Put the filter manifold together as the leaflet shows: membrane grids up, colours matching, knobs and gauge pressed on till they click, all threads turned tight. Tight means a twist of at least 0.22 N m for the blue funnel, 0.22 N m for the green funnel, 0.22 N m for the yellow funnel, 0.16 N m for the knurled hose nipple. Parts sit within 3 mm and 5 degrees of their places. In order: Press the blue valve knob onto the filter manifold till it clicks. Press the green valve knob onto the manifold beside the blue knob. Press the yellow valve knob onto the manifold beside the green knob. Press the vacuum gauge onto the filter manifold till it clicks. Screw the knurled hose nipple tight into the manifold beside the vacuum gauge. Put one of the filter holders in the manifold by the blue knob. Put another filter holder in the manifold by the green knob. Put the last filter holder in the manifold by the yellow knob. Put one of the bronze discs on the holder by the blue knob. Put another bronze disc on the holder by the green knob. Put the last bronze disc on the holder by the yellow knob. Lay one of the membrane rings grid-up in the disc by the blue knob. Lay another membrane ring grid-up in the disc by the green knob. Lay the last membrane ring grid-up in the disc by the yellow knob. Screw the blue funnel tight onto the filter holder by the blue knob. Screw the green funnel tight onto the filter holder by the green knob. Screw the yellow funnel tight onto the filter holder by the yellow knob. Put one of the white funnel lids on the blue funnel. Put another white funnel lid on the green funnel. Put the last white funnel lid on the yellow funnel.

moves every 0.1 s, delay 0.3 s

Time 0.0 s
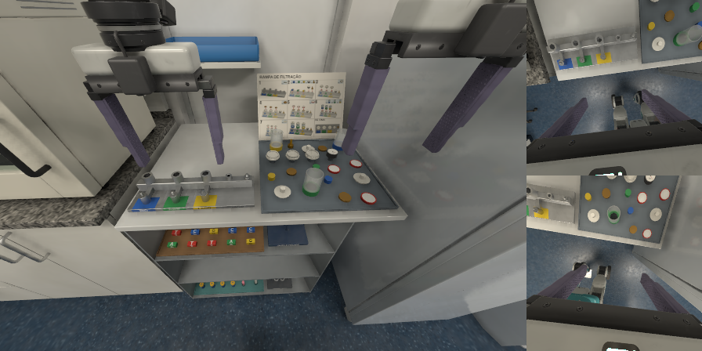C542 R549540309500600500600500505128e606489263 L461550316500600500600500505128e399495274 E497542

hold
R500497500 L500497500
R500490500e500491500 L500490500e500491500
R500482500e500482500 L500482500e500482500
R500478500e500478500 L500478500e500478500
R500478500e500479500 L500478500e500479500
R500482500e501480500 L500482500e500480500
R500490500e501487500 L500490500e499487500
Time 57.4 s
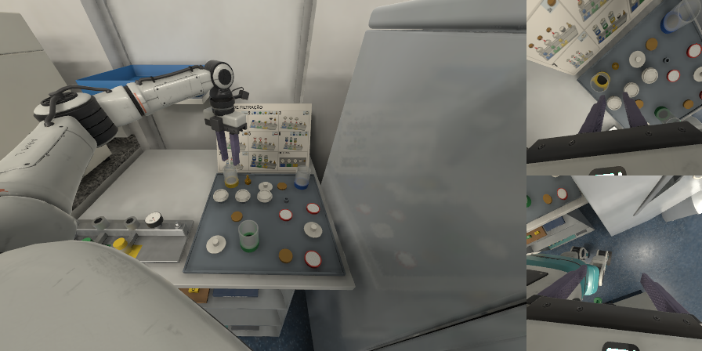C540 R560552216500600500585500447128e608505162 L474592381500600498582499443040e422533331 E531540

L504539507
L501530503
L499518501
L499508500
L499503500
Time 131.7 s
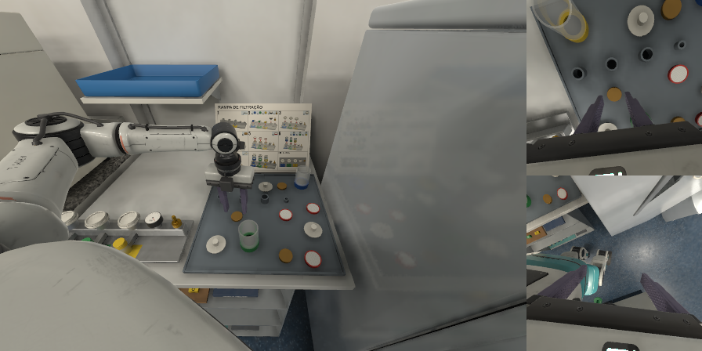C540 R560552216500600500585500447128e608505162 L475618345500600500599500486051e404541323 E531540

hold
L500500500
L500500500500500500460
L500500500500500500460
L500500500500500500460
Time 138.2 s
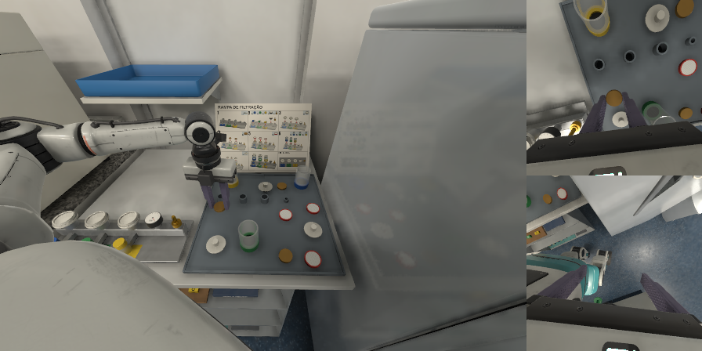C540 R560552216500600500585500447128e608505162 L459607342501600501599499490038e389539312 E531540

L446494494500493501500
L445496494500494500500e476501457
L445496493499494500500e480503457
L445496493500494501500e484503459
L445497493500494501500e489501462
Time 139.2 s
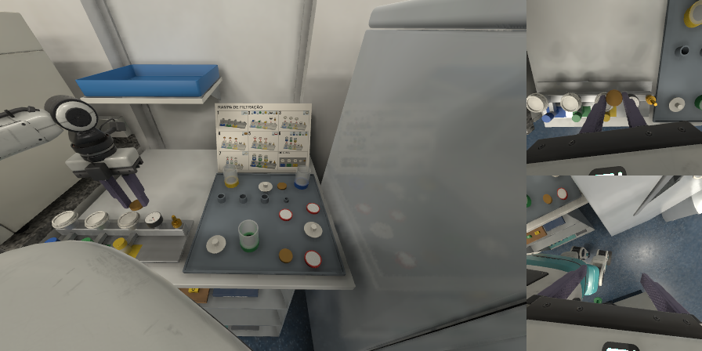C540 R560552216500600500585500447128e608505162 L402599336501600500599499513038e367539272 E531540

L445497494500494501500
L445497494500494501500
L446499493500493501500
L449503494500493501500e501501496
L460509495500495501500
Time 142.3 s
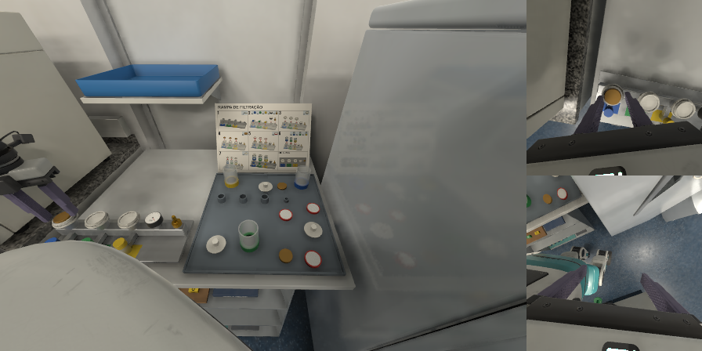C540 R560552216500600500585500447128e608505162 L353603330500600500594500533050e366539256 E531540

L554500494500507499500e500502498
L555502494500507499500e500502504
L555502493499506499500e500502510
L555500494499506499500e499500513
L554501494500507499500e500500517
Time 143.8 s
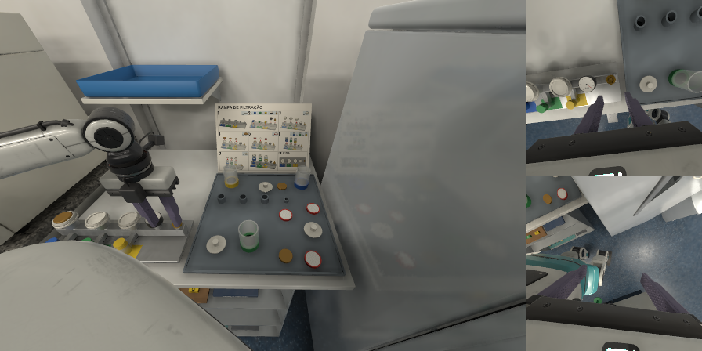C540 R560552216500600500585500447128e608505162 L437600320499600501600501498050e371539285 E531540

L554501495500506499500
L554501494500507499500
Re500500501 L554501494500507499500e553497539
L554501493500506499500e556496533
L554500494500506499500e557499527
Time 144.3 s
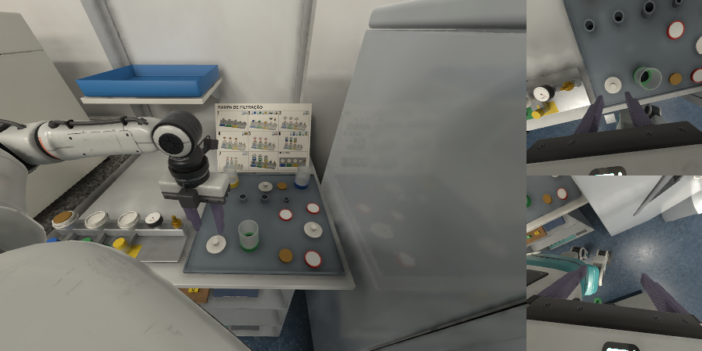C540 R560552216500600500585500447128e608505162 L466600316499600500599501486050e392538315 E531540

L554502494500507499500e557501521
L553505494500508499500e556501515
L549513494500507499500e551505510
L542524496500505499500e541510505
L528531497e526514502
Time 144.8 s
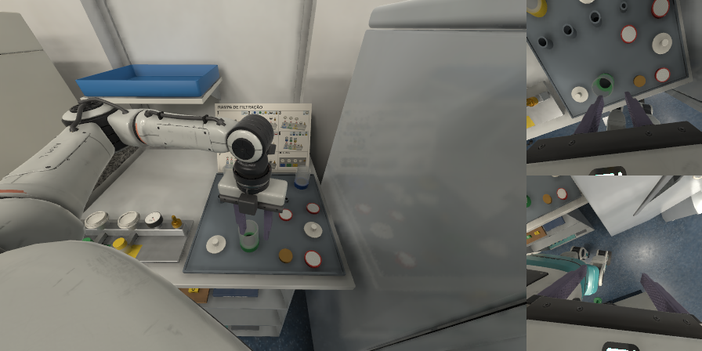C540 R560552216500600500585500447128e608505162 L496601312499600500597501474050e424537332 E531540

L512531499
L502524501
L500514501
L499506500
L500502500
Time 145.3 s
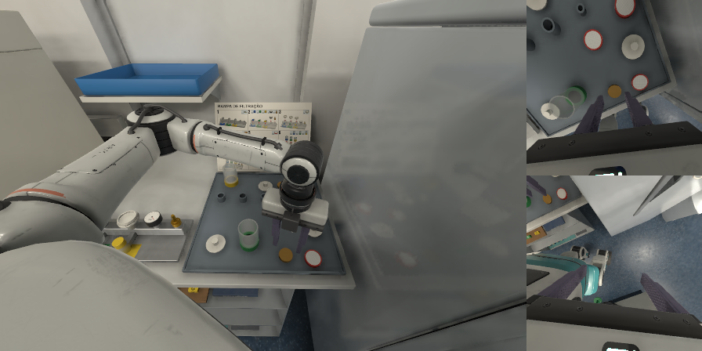C540 R560551216500600500585500447128e608505162 L514612309499600499594501467050e443541334 E531540

hold
hold
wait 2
L500508500
L500516500
L500519500
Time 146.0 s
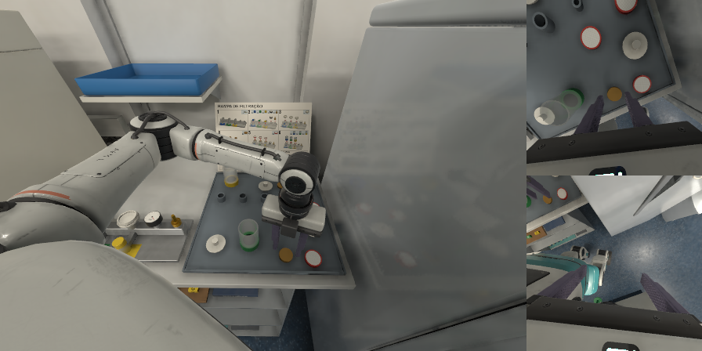C540 R560551216500600500585500447128e608505162 L514616310500600500594500467050e443543334 E531540

L500516499
L500509500
hold
hold
L500500500501500500460
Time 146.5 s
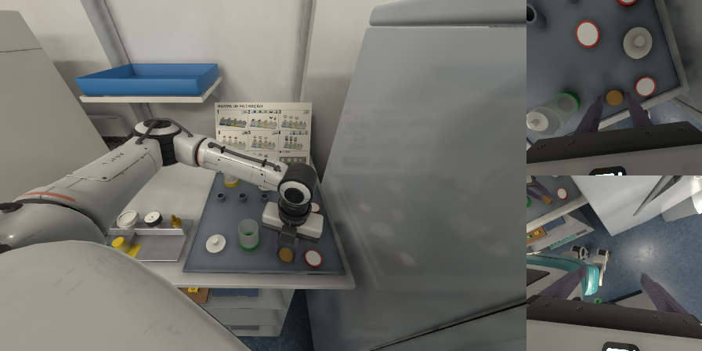C540 R560551216500600500585500447128e608505162 L514624309500600500594500467050e443548334 E531540

L500500500501500500460
L500500500500500500460
L500500500500500500460
hold
hold
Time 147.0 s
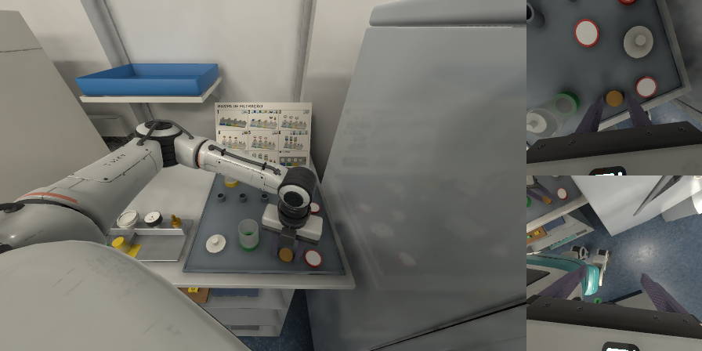C540 R560551216500600500585500447128e608505162 L514624310500600501594500467040e444547334 E531540

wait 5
L500486500
L499471500
L493459501
L485454502e483476501
Re500500500 L471459504499498500500e469477498
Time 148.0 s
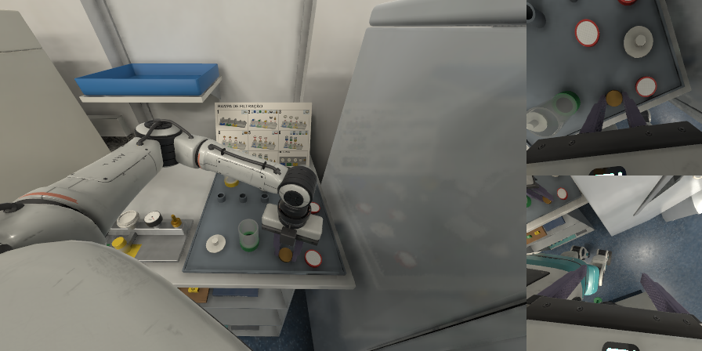C540 R560551216500600500585500447128e608505162 L514620310500600501594500467038e443545334 E531540

L458469506499495500500
L450480506499492500500
L446488507500491501500
L445494507500491501500
L444498508500491501500
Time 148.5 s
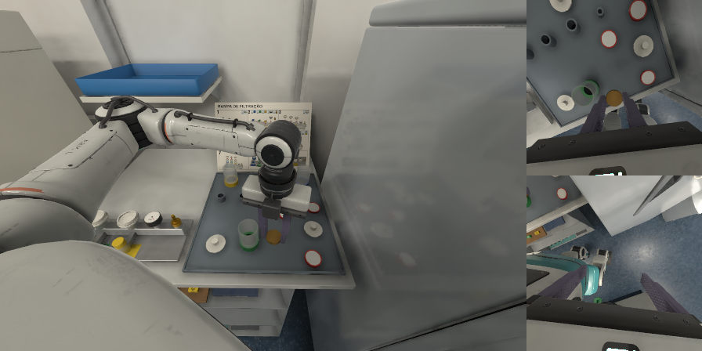C540 R560551216500600500585500447128e608505162 L499600312501600500596499471038e423536332 E531540

L444500508499492501500
L444501507499492501500
L445501507500492501500
L445501507500492501500
L444501508500492501500
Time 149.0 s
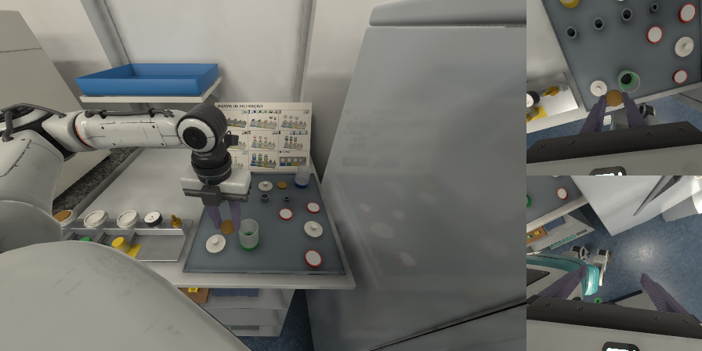C540 R560551216500600500585500447128e608505162 L473597316501600500599499486038e397537319 E531540

L444500508500493501500
Re500500499 L445500508500493502500e476506449
L445501508500492502500
L446501508500492501500
L445500507500492501500
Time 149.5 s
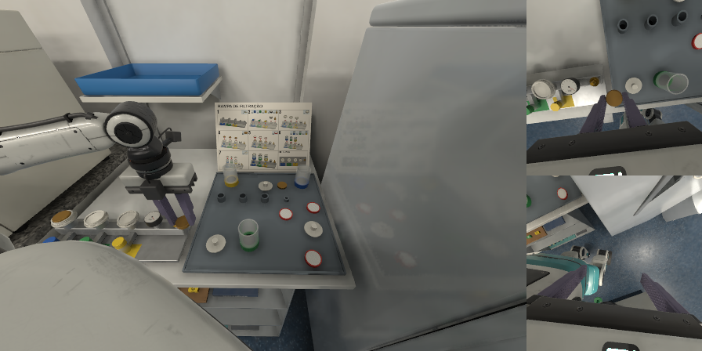C540 R560551216500600500585500447128e608505162 L439598321501600500600499502038e371539284 E531540

L445500508501492501500e495504464
L445500508500492501500e496504470
L445501508500492501500e498502475
L445501508500493501500e499501481
L446500508501492501500e500501486
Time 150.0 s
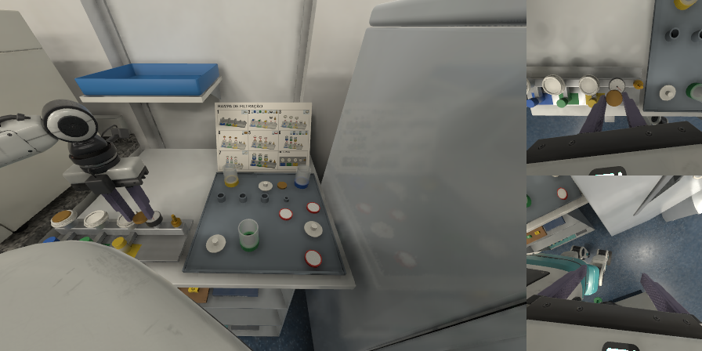C540 R560551216500600500585500447128e608505162 L412598325501600500599499515038e366540266 E531540

L448502508500491501500e500500493
L458505507500494501500e500500497
L470508505500497501500
L485508503
L496505501
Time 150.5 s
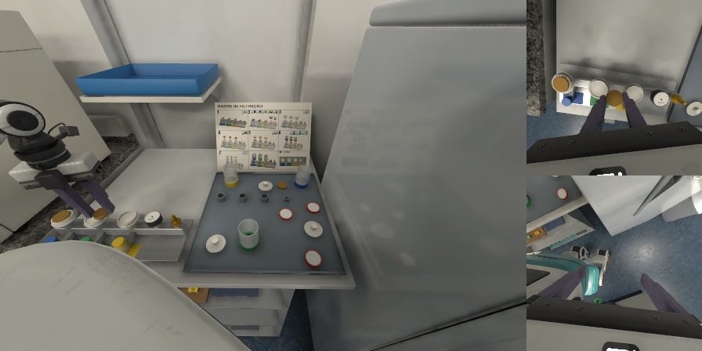C540 R560551216500600500585500447128e608505162 L383599329501600500595499530038e366541256 E531540

L500502501
hold
hold
hold
hold
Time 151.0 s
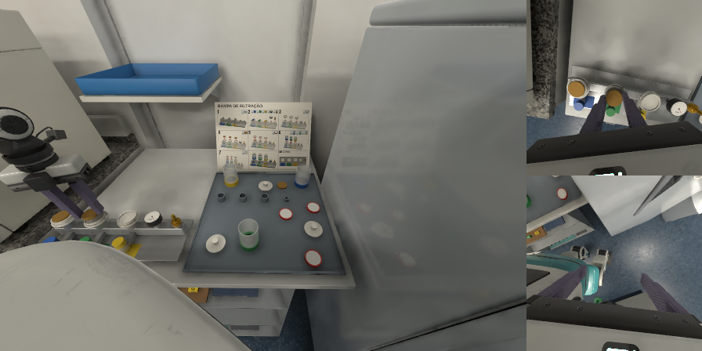C540 R560550216500600500585500447128e608505162 L374602330500600500594500533038e366541256 E531540

L501503500
L501506500
L501507500
L500507500
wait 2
L500501500
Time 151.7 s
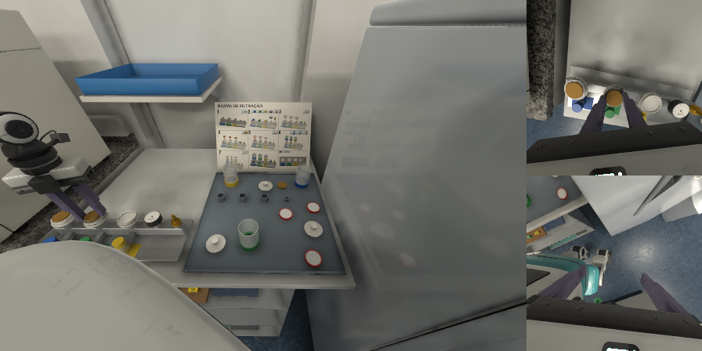C540 R560550216500600500585500447128e608505162 L375605330500600500595500533038e366541256 E531540

hold
hold
L500501500500500500512
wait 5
L503494501
L509484503
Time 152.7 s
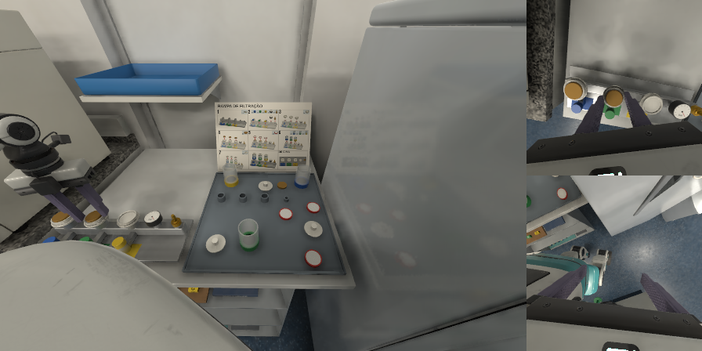C540 R560550216500600500585500447128e608505162 L375605330500600500594500533050e366541256 E531540

L522482508500503500500
L537489514500507500500
L548498518500510500500e502500530
L551503519500511500500e504501535
L551504520500510500500e506499538
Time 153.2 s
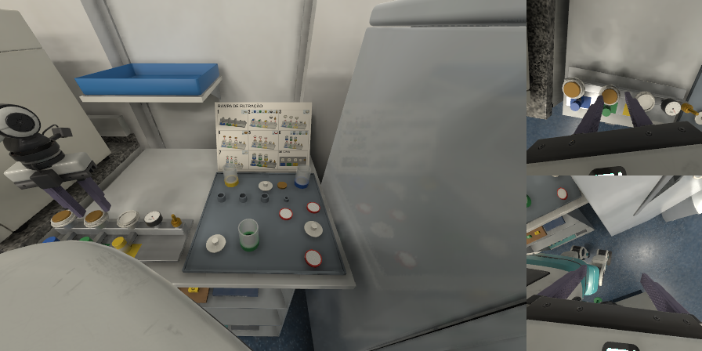C540 R560550216500600500585500447128e608505162 L382599333500600500595500530050e366540261 E531540

L551505520500509499500e508499538
L552506519500510499500
L551506519500510499500
L551505519500510499500
L551505519501509499500
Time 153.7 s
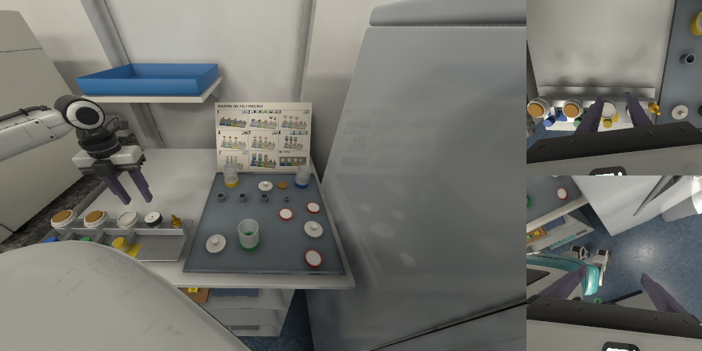C540 R560551216500600500585500447128e608505162 L409601343500600500599500511050e370539282 E531540

L551505519501509500500
L551505520501510500500
L552506519500510499500
L551506519500510499500
L551505519501510500500e537499535
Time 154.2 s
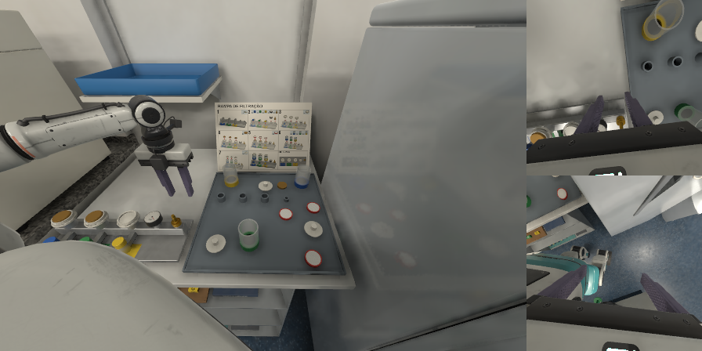C540 R560551216500600500585500447128e608505162 L435604352500600500600500495050e380538301 E531540

L551505519501509500500e541498533
L551505520501509499500e542500529
L551505520500510499500e545501526
L551505519501510500500e547501522
L551505519501510500500e549500519
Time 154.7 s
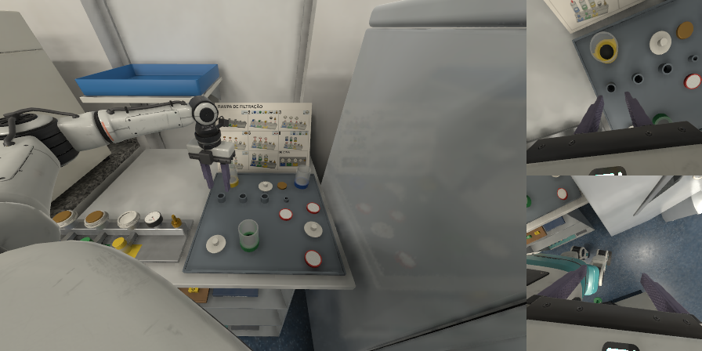C540 R560551216500600500585500447128e608505162 L463607362499600500597500476050e400539321 E531540

L551506519501510499500
L551506520501509499500
L550506519501510500500
L550506519501511500500
L544508517501509500500
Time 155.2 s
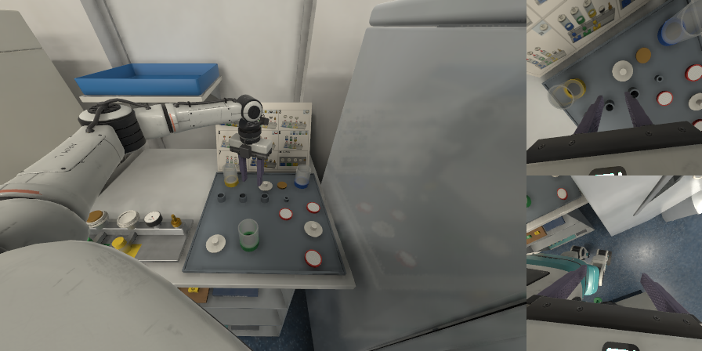C540 R560550216500600500585500447128e608505162 L491610372500600499591500458050e428539333 E531540

L534510514501506499500
L521509509
L508507505
L501505502501500500500
hold
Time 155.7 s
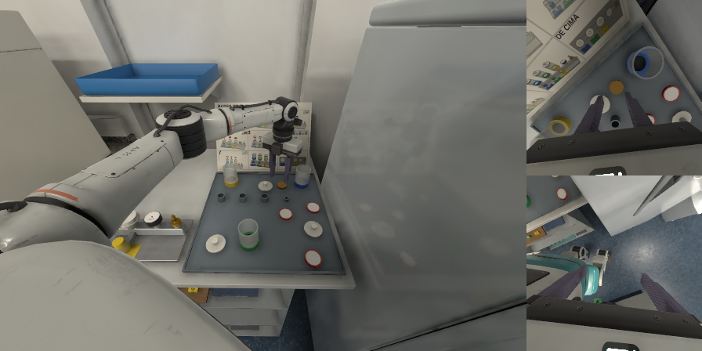C540 R560551216500600500585500447128e608504162 L517614381500600499583499444050e462543332 E531540

hold
hold
hold
hold
L500508501
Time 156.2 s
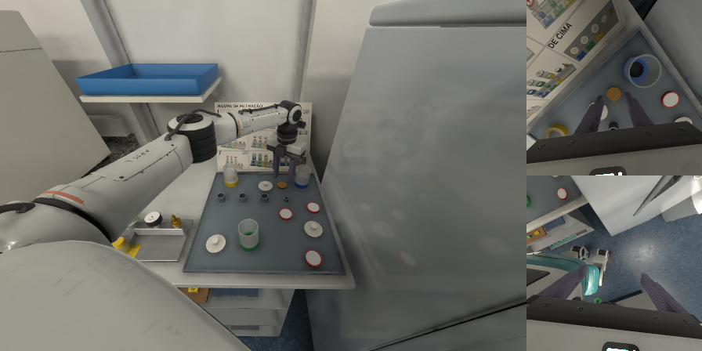C540 R560550216500600500585500447128e608505162 L518616382500600500583500444050e462543332 E531540

L500517501
L500520500
L500516500
L500509500
L500503500
hold
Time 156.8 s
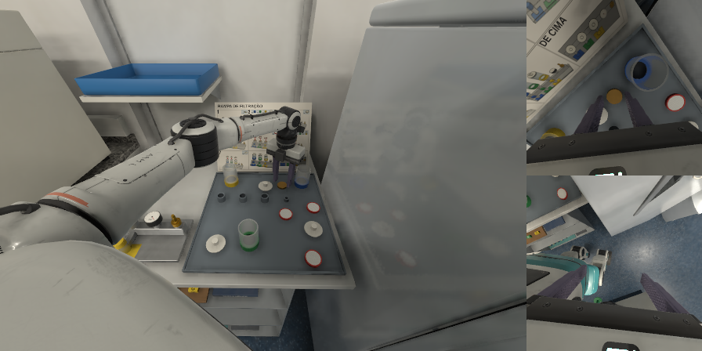C540 R560550216500600500585500447128e608505162 L518622382500600500583500444050e463546331 E531540

L500500500500500500460
L500500500500500500460
L500500500500500500460
hold
L500500500500500500461
hold
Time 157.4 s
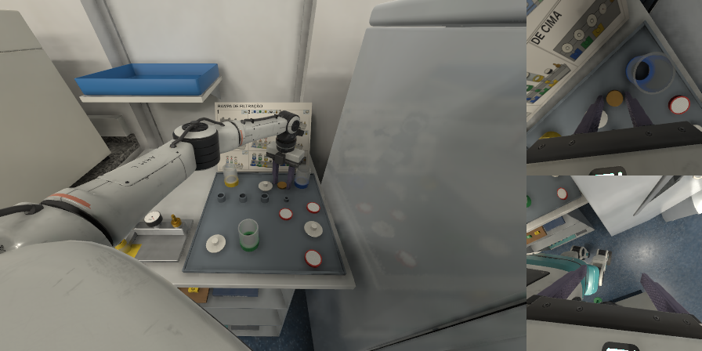C540 R560550216500600500585500447128e608505162 L518624382500600500583500444047e464547331 E531540

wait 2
L500486500
L498472499e493483504
L488464495
L476464489500498500500
L464472484500492500500
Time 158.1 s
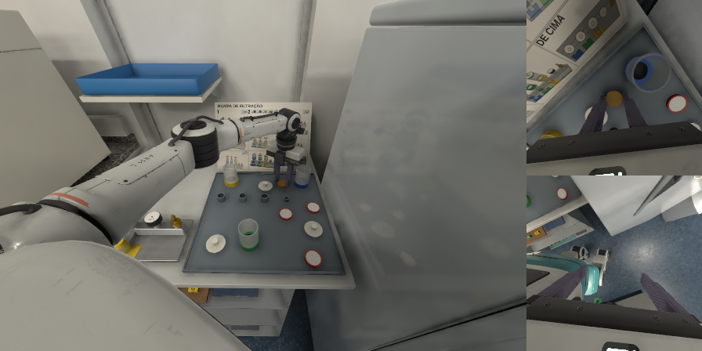C540 R560550216500600500585500447128e608505162 L518618382500600500583500444038e462544332 E531540

L455483480499487500500
L451491478498487500500
L450495477498488500500e444497492
L449496477499488500500e446496488
L449496477499488500500e448498484
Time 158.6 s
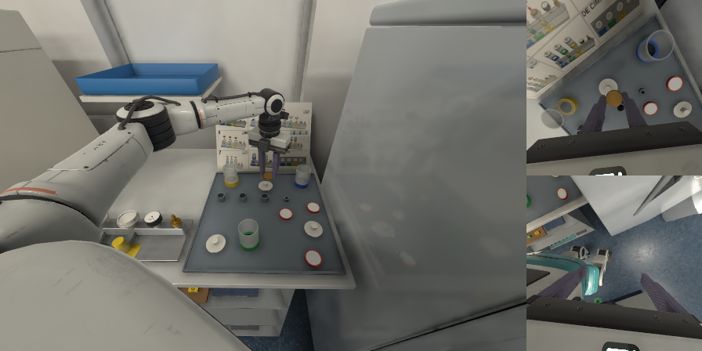C540 R560550216500600500585500447128e608505162 L498605374500600501590500457038e434538334 E531540

L449496477499489500500e450500480
L450497477499489501500e454499477
L450497477499488501500
L450496477499488500500
L449496478499489500500
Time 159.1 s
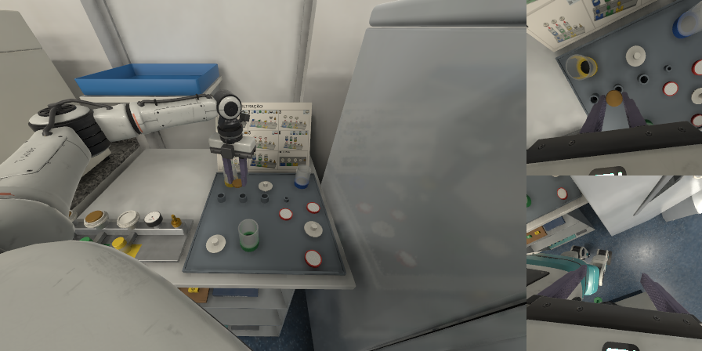C540 R560551216500600500585500447128e608505162 L473604363501600501597500475038e410537327 E531540

L449496478499489501500
L450497478499489501500
L451497477499489500500
L450496477499489500500
L450496478499489501500
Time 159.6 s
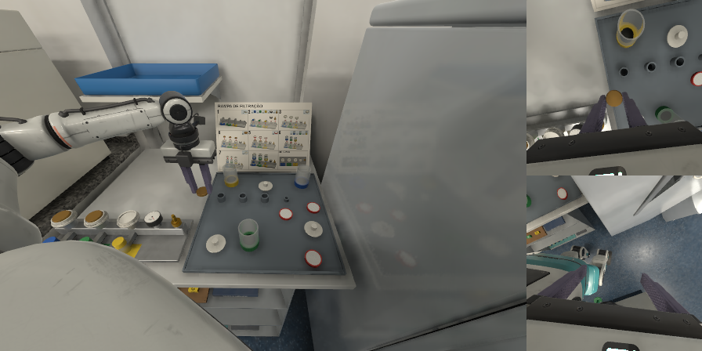C540 R560550216500600500585500447128e608505162 L446602351500600501600500496038e386538309 E531540

L450497478499489501500e480505453
L451497478500488500500e483507452
L451497478500487500500e487507453
L453498479499488501500
L462502483499491501500
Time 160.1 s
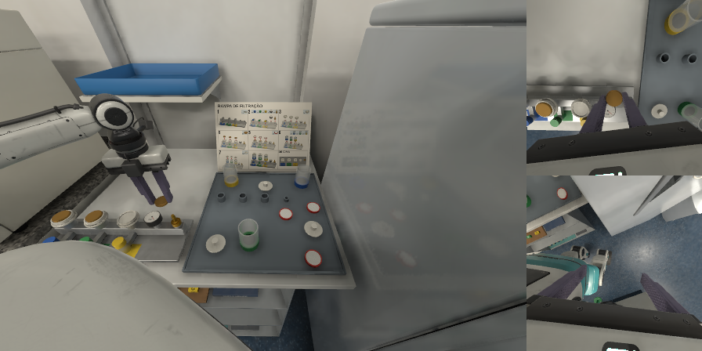C540 R560550216500600500585500447128e608505162 L416600338501600501598499520038e369540279 E531540

L473506488
L486507493500498501500
L496505498
L500502500500500500500
hold
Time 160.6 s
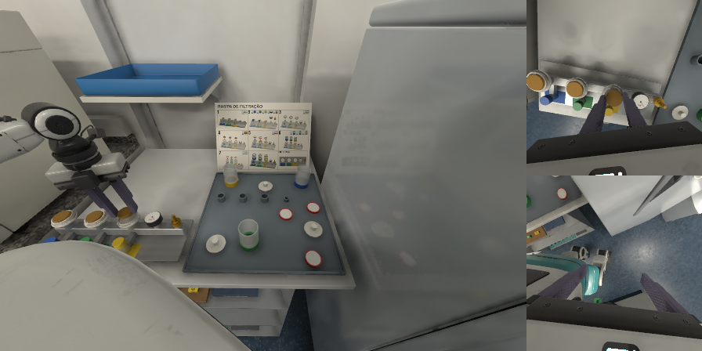C540 R560551216500600500585500447128e608505162 L399601330500600500595500533038e366541264 E531540

hold
hold
hold
L501503500
L501505500
L500507500
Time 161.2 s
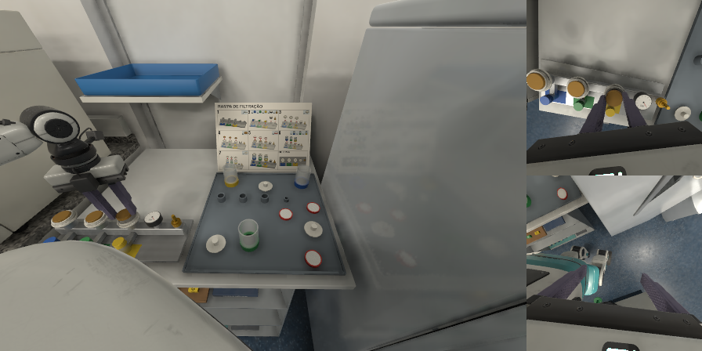C540 R560551216500600500585500447128e608505162 L398602330500600500594500533038e366541262 E531540

L500507500
L500504500
hold
hold
L500501500500500500512
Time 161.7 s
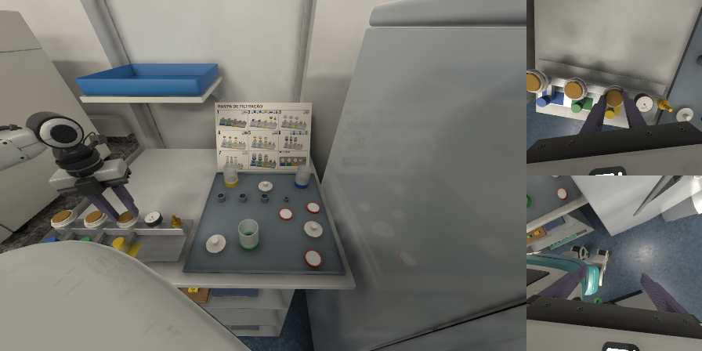C540 R560551216500600500585500447128e608505162 L399605330500600500594500533038e366541262 E531540

hold
hold
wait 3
L501493500
L504481500
L516476502500502500509e501503512
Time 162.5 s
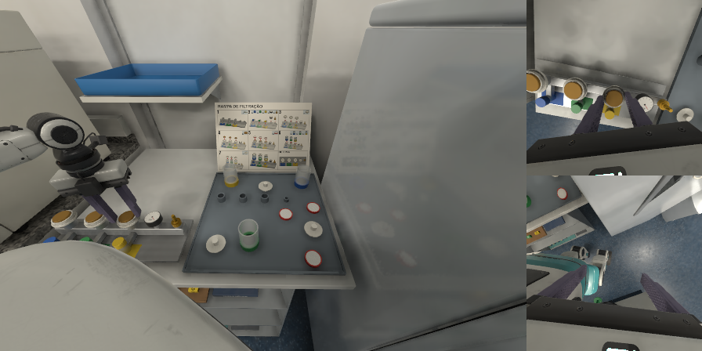C540 R560551216500600500585500447128e608505162 L399605330500600500594500533050e366541262 E531540

L534480505500504500500
L547488508500506500500
L552497508499508500500
L553504508500509500500
L553507507500508500500
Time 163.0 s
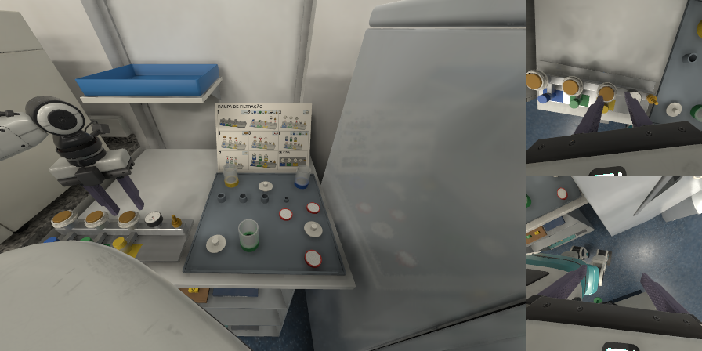C540 R560551216500600500585500447128e608505162 L409596331500600501596500529052e367541272 E531540

L552507507500508499500
L552507508500508499500
L552508508500508499500
L553508508500507499500
L553507508500507499500
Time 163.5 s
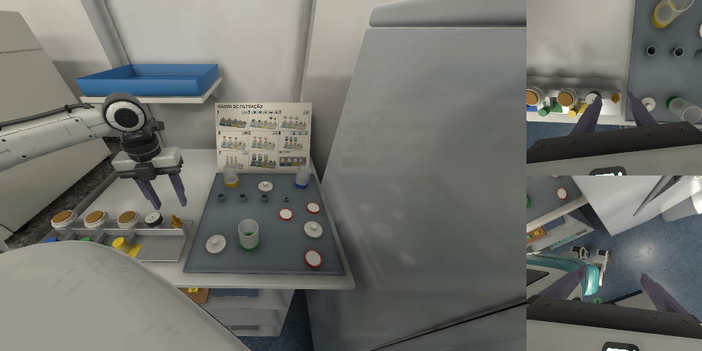C540 R560551216500600500585500447128e608505162 L435598335499600500599501515059e374538292 E531540

L553507508501508499500
Re500501500 L552507508501508499500e541499535
L552507508500508500500e543497532
L553507508500507500500
L553508507500507499500
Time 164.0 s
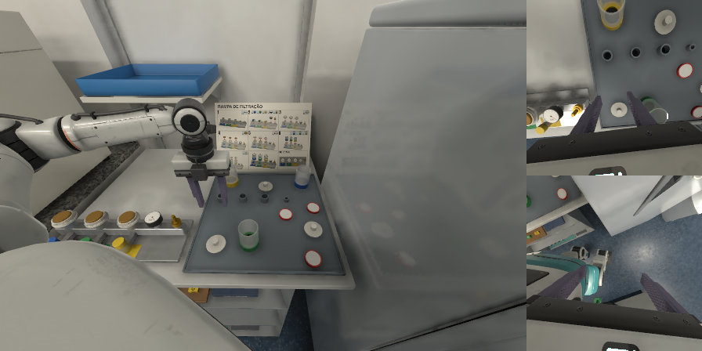C540 R560551216500600500585500447128e608505162 L466603339500600500600500499059e397538319 E531540

L552508507501508499500
L552507508501508499500
L552508508501508499500
L551511508500509499500
L542514507500507499500
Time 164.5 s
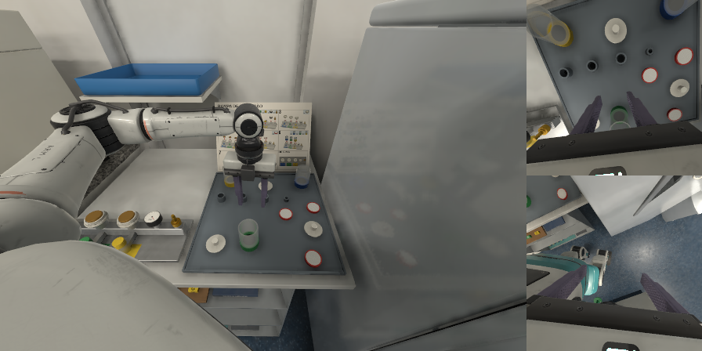C540 R560550216500600500585500447128e608504162 L492606342499600500599501486059e419538330 E531540

L529518505501504499500
L516516503e514505500
L506510502e505502500
L501505501
hold
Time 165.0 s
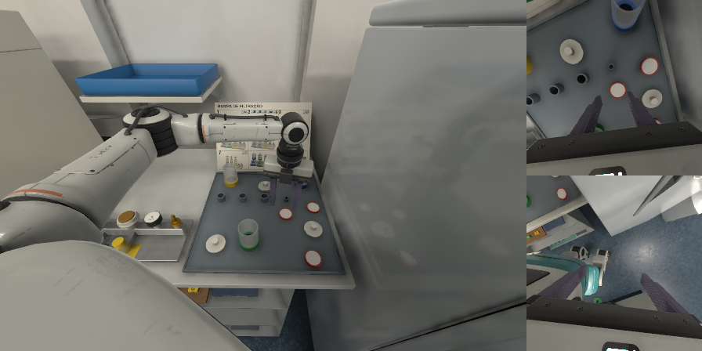C540 R560551216500600500585500447128e608504162 L516613346499600499597500474059e442542334 E531540

hold
hold
hold
hold
L500509500
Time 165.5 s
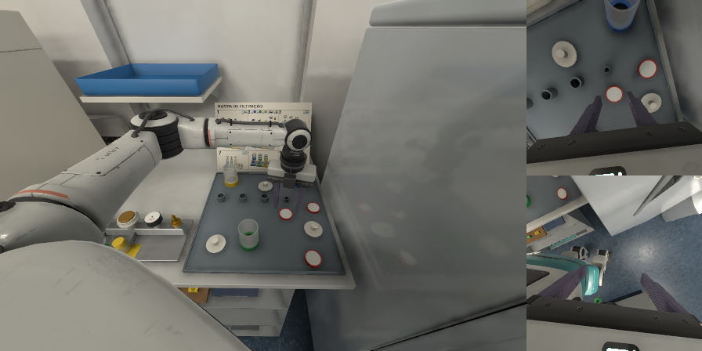C540 R560551216500600500585500447128e608505162 L518616346500600500596500474059e444543334 E531540

L500518499
L500521499
L500517500
L500510500
hold
hold
